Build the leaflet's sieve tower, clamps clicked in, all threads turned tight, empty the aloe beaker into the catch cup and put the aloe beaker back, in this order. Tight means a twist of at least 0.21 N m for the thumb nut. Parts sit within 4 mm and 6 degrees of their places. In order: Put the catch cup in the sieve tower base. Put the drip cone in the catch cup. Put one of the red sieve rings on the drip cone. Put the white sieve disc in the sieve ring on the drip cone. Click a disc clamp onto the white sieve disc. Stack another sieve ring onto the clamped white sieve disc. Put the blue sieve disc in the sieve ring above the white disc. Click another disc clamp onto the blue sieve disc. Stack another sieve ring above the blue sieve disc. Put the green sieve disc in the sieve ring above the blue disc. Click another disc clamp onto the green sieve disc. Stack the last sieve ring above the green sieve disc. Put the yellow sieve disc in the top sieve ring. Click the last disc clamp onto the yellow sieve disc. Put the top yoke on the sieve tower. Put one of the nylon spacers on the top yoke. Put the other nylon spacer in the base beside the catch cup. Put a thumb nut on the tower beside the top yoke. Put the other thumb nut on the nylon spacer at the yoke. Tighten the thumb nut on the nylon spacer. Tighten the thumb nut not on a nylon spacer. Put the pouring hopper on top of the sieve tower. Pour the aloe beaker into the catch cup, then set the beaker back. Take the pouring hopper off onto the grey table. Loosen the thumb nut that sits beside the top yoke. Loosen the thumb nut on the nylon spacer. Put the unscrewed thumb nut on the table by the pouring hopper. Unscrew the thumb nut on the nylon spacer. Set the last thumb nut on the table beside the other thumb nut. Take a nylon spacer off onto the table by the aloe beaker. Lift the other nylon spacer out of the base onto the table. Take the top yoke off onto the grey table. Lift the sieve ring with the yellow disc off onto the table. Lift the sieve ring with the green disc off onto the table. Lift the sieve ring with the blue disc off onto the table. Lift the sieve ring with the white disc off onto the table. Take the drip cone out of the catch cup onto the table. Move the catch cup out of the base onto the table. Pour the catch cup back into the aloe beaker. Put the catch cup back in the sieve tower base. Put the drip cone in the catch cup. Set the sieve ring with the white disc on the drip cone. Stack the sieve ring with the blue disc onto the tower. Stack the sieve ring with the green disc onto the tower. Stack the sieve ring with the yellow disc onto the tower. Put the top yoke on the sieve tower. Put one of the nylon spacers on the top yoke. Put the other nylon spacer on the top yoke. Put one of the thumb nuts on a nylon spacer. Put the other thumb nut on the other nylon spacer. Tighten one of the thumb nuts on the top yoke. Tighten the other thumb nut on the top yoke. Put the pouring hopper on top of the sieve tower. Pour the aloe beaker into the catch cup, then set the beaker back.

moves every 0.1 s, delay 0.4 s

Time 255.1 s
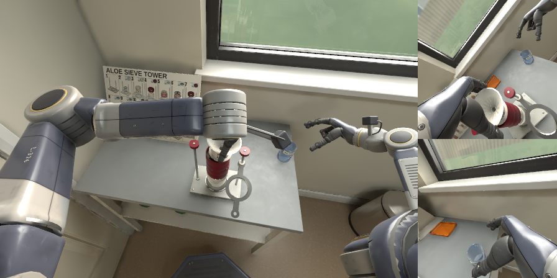C551 R591628360430571511516500599096t515491624i523602625m506602625r490540566l478539559e610600252 L511597330488599505467500406096t515512623i521396625m504394625r488393622l472397603e431559313 E495552

hold
Lt500489502i500505501m500505500r500505500l500504502
L499500499t500482502i500512501m500512500r500512500l500510505
Ll500510505
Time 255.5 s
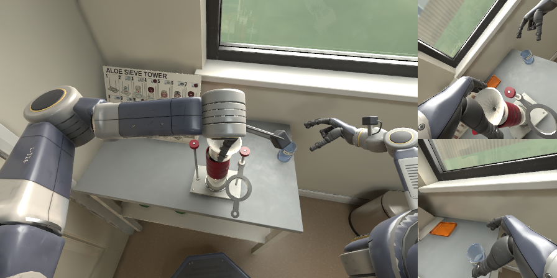C551 R591628360430571511516500599096t515491624i523602625m506602625r490540566l478539559e610600252 L511597330488599505467500406096t515512623i521396625m504394625r488393622l472397603e431559313 E495552

Lt500500501i500497499m500512500r500511500l500505502
L499500499t500495501i500498500m500499500r500499500l500497499
Lt500488502i499501501r501500500
Lt499481502i499506502m500496500r500499500
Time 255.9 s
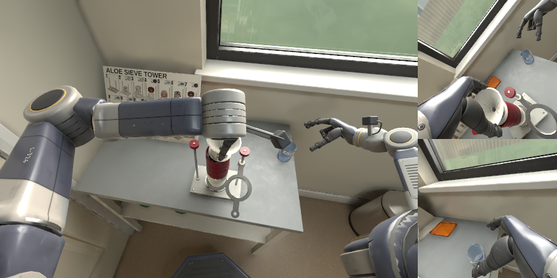C551 R591628360430571511516500599096t515491624i523602625m506602625r490540566l478539559e610600252 L511597330488599505466500406090t515505624i521400626m504400625r488401622l472404607e431559313 E495552

Lt499486501m500501500
Li500507502m500504500
Lt499489501i499509502
Li499508502r501503501
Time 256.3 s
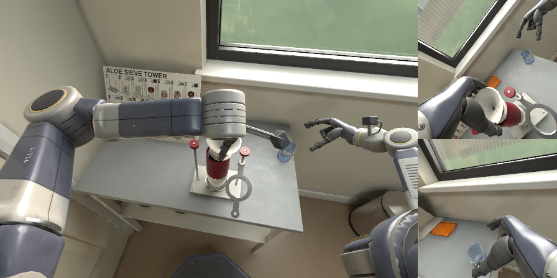C551 R591628360430571511516500599096t515491624i523602625m506602625r490540566l478539559e610600252 L511597330488599505467500406089t516504625i521398625m504400625r487401621l472404606e431559313 E495552

hold
L500497498
L500494498
L500492498
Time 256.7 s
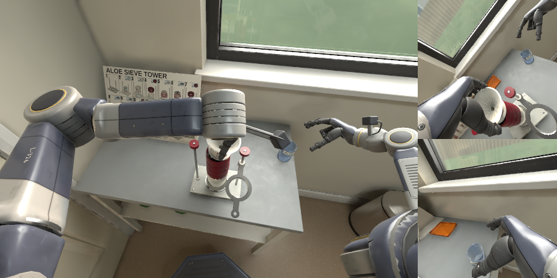C551 R591628360430571511516500599096t515491624i523602625m506602625r490540566l478539559e610600252 L511597330488599505467500406088t515503624i521399626m504401625r487401621l472403606e431559313 E495552

L500491498
L500489498
L500487499
L500486499
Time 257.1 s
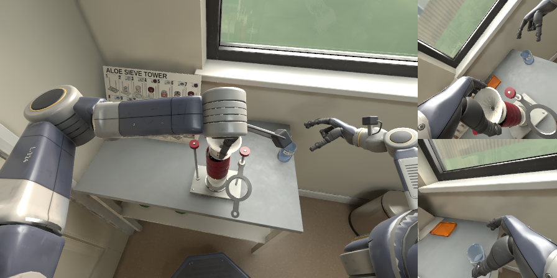C551 R591628360430571511516500599096t515491624i523602625m506602625r490540566l478539559e610600252 L511596330488599505467500406088t515503624i521398626m504401625r487401622l472403606e431558313 E495552

L499487498
L499491498
hold
hold
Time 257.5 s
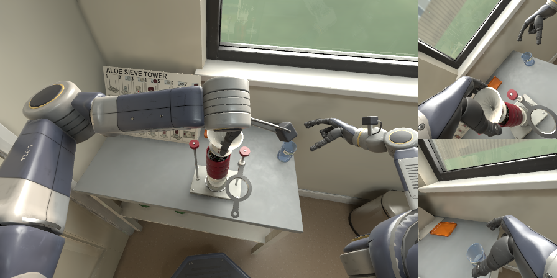C551 R591628360430571511516500599096t515491624i523602625m506602625r490540566l478539559e610600252 L512591330488599505467500406088t515503624i521398626m504401625r487401622l472403606e432556314 E495552

L499500499
hold
hold
hold
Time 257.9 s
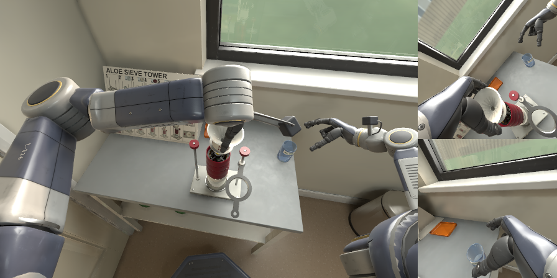C551 R591628360430571511516500599096t515491624i523602625m506602625r490540566l478539559e610600252 L512588329488599505467500406088t515503624i521398626m504401625r487401622l472403606e433555314 E495552

R492495495500500498500t500509500i500491500m500492500 L497489500
R484491490499500495500t500513500i500488500m500488500e500500495 L492480501e494488499
R474485484499499491500t500512500i500489500m500488500e505492486 L478480506500502499500e477492495
R465480478499498487500t500511500i500489500m500488500e505491491 L462486511500503499500e461501490
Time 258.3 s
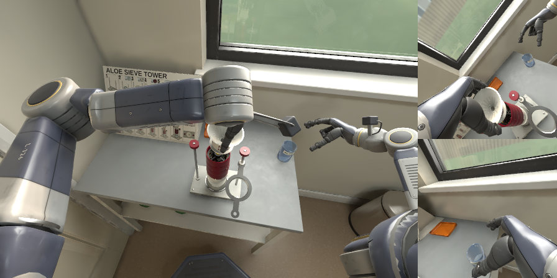C551 R591628360430571511516500599096t515491624i523602625m506602625r490540566l478539559e610600252 L512589329488599505467500406088t515503624i521398626m504401625r487401622l472403606e433555314 E495552

R458477475498498485500t500513500i500488500m500488500e511482487 L451493515499503498500e450510485
R456476475498499485500t500512500i500489500m500488500e515477493 L447500516499504498500e448516479
R457476475498498485500t500502500i500501500m500499500e514477502 L448509517499504498500e450521474
R458477475498498485500t500506499i500499499m500497499r500500499l501500499e512478513 L451518517499504499500e455526471
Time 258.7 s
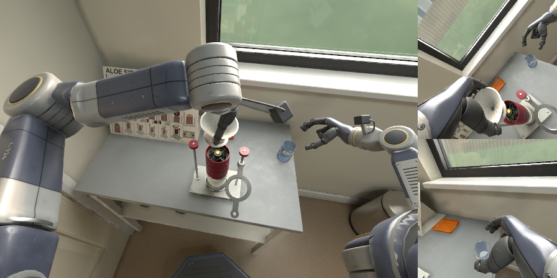C551 R583624355438578510515499599071t515504624i523590625m506590625r490540566l478539559e610599248 L505582332489599505465501406088t515503624i521398626m504401625r487401622l472403606e428552313 E495552

R458478475498498485500t500498500i500499500m500499500r500500501l501500500e512477524 L455527516499503499500e461530469
R458478476498498486500t500503500i500495500m500496500r500501500e511475537 L458534515499503499500e468532466
R457480479498498486500r500500501l500500501 L461538512499504498500e472532465
R457483482497498486500t500503500i500499500 L463540510500504498500
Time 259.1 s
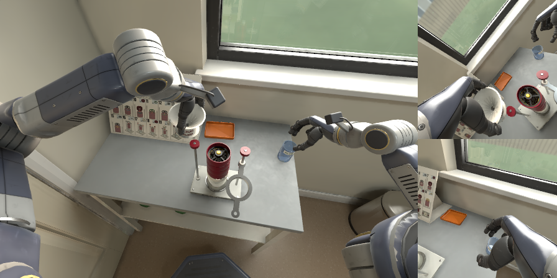C551 R567614344458590506512499599052t515514625i523581626m506580626r490540566l478539559e616591244 L484584339492600504460500408088t515503624i521398626m504401625r487401622l472403606e406558304 E495552

R458486486497499487500t500508499i500498499m500497499r500500498l500500499 L464542508500504499500
R459489488498499488500t500502500i500498500m500499500r500500499l500499500 L464543506499503499500
R460491490498499489500t500499500i500499500r501500500l500499500e467471574 L465543504499503498500t498489501i499506501r501502500e489526465
R462491491498499490500r500500501l500500501e460471567 L465543503499504498500e492522466
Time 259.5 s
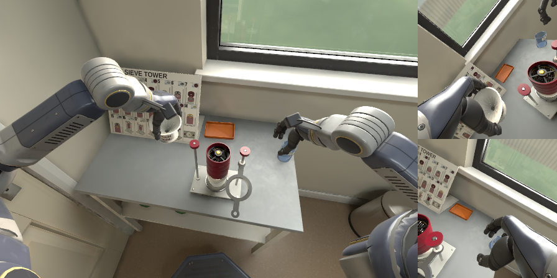C551 R549606334479598503509499600046t515516624i523577625m506577625r490540566l479539559e620580259 L466599345495600502454500411088t515503624i521398626m504401625r487401622l472403606e391572289 E495552

R469492492499499494500e466473547 L465543502500504499500e496520469
R478495493e478476526 L466543501500504499500e498519472
R490498496e490486511 L467542501499504499500e501517477
R497499498 L470538501499503499500e503514483
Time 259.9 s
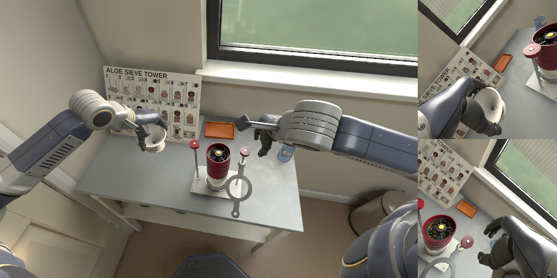C551 R533601330497600500508500600042t515519624i523576625m506576625r490540566l479538559e612567291 L451618348497600501450499414088t514503624i521399626m504401625r487401622l472403606e385585273 E495552

L478529501500502499500t501489501r501503501e502509489
R501500499 L485519500
L492509499
hold
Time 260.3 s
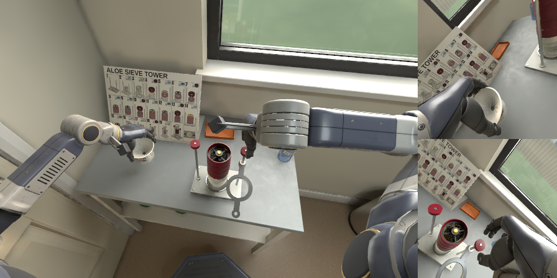C551 R525599328501600500508500600043t515518624i523576625m506576625r490540566l478539560e601558305 L436637349499600500445499417088t513503624i521399625m504401625r487401621l472403606e385593261 E495552

hold
hold
hold
hold
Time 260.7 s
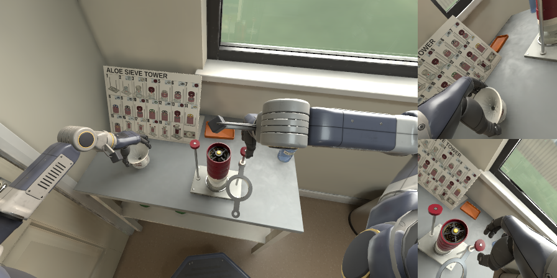C551 R525599328500600500507500600043t515518624i523576625m506576625r490540566l478539560e601558305 L430645349500600500444500417087t515503624i521399625m504401625r487401622l472403606e386596257 E495552

hold
R501500499 L502499500
hold
hold
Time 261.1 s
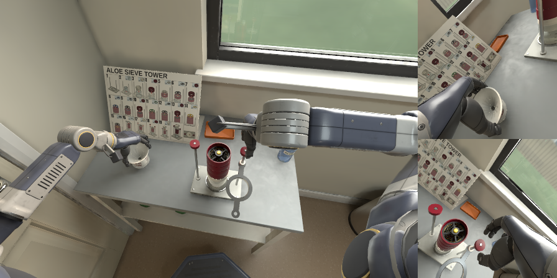C551 R525599328500600500507500600043t515518624i523576625m506576625r490540566l478539560e601558305 L430645349500600500444500417087t515503624i521399625m504401625r487401622l472403606e385596257 E495552

hold
L501504499
L501509499
L501511499
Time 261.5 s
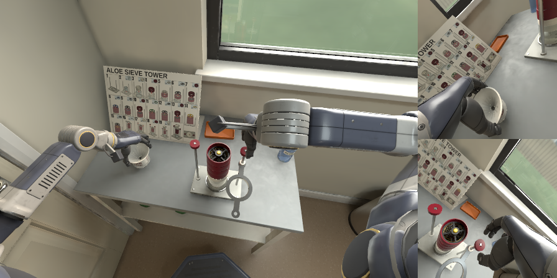C551 R525600328500600500507500600043t515518624i523576625m506576625r490540566l478539560e601558305 L431645349500600500444500417087t515503624i521399625m504401625r487401622l472403606e386596257 E495552

L500509499
L500505499
hold
hold
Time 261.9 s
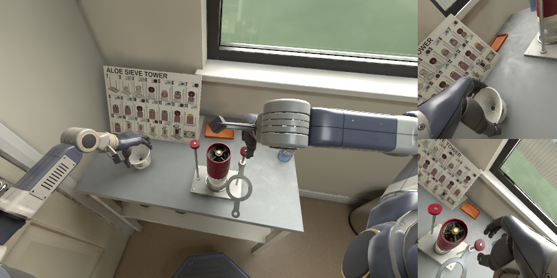C551 R525600328500600500507500600043t515518624i523576625m506576625r490540566l478539560e601558305 L431647350500600500444500417087t515503624i521399625m504401625r487401622l472403606e386597257 E495552

Lt500495501i499502501m500501501r500501500
L500499499t500501500i500501500m500500501r500501500
Lt500502500i500499500m500499500r500498500l500499499
L500498499t500502500i500498499m500497499r500497500l500497499
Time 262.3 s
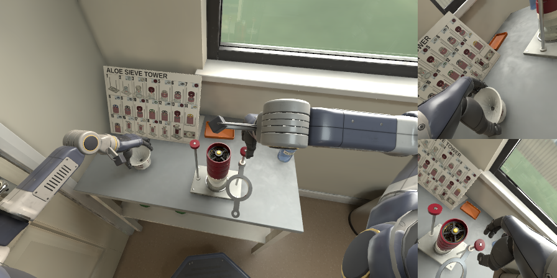C551 R525600328500600500507500600043t515518624i523576625m506576625r490540566l478539560e601558305 L431649350500600500444500417087t515503624i521399625m504401625r488401622l472403606e387598257 E495552

L500496499t500503500i500496499m500496499r500496500l500496498
L500493499t500507499m500494500r500495500l500494497
L501490499r500496500
L501486499r500497500l500497498
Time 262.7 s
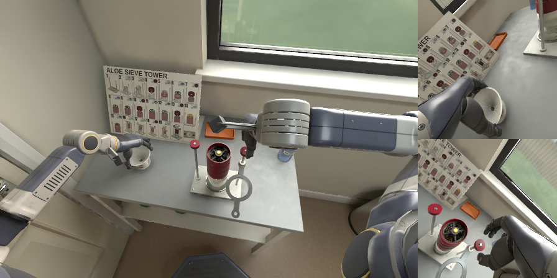C551 R525600328500600500507500600043t515518624i523576625m506576625r490540566l478539560e601558305 L431649349500600500444500417091t514505624i521397625m504400626r487400622l472403606e387598257 E495552

L500484499t501501500l500498499
L500484499
L501490499
hold
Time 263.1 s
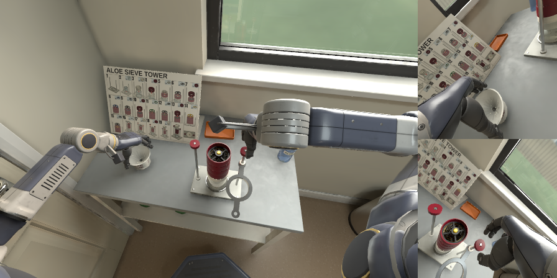C551 R525600328500600500507500600043t515518624i523576625m506576625r490540566l478539560e601558305 L431646349500600500444500417096t514512623i521394624m504394625r487394622l472397603e386598257 E495552

hold
hold
hold
Li501500500r500507501l500502501
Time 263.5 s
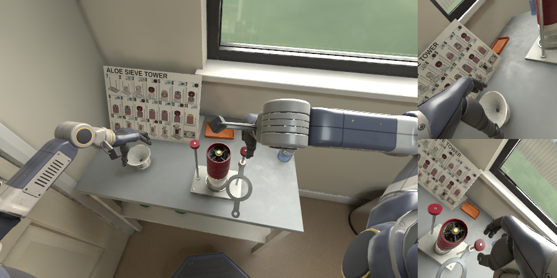C551 R525600328500600500507500600043t515518624i523576625m506576625r490540566l478539560e601558305 L431641349500600500444500417096t515512623i521394624m504394625r487393622l472395602e385596257 E495552

Lm501499500r500538496l501520507
Li502500500m502500500r502563470l505552499
Lm502500500r503555450l507563472
Lr502528453l505543454
